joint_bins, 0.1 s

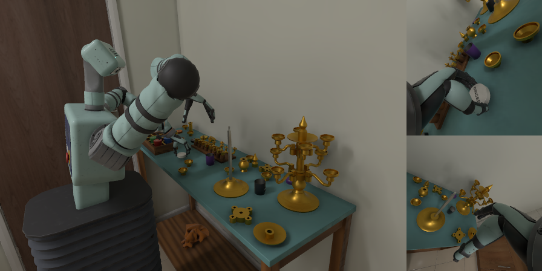R joints -35 139 87 129 145 -125 155, 360 -195 334, 0 -1 -100, 82 -57 1, 81, tips 13 -10 103, 18 89 104, 3 90 105. L joints 83 80 -96 122 58 -36 57, 466 210 32, 0 -1 -100, -80 59 0, 42, tips 13 -10 105, 18 -65 105, 3 -65 105. Torso joints 204. Base. Camera -51 -950 580, 46 82 -33, 86 -51 -6

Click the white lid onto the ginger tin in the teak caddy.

128 128 128 128 128 128 128 255 128 128 128 128 128 128 128 128 128 138 138 128 133 145 124 121 87 128 128 128 128 128 128 128 128 128 128 128 128 128
